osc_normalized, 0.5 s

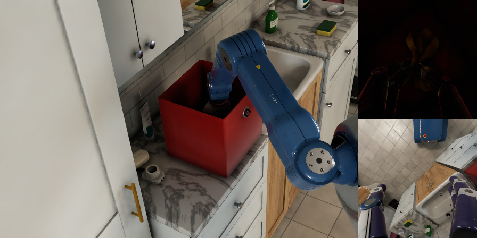R 547 -225 382, 0 0 -100, 0 100 0, 126, tips 0 -75 146, 12 74 147, -12 74 147. L 636 324 65, 20 5 -98, 9 -100 -3, 0, tips 0 4 144, 12 -15 143, -12 -7 149. Camera -574 575 1126, 77 -8 -63, -18 -98 -10

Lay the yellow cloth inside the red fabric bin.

[0.000, 0.000, 0.000, 0.000, 0.000, 0.000, -1.00, 0.000, 0.000, 0.000, 0.000, 0.000, 0.000, 0.000, 0.000, 0.000, -0.004, -0.001, -0.099, -0.007, 0.109, 0.007, 1.00, 0.000, 0.000, 0.000, 0.000, 0.000, 0.000, 0.000, 0.000, 0.000]
